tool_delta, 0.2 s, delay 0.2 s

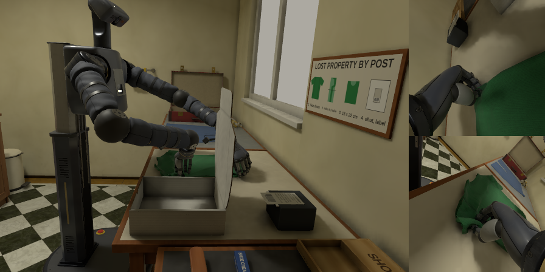R -85 428 1048, -1 100 6, -24 -6 97, 1, tips 16 44 121, 20 59 125, 3 59 124, -12 56 122, -28 58 109. L 173 426 1100, 27 96 12, -36 -1 93, 0, tips 17 -46 121, 21 -60 125, 4 -57 124, -12 -55 122, -28 -57 110. Base. Camera 442, 1 23 97, 100 -5 0

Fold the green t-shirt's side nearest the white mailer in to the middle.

R500498504501500500499t501514494i500486496m501494498r500499500l500498500 L500505505498500500500t501487494i500514495m501504499r500502500l500501500 B500500500
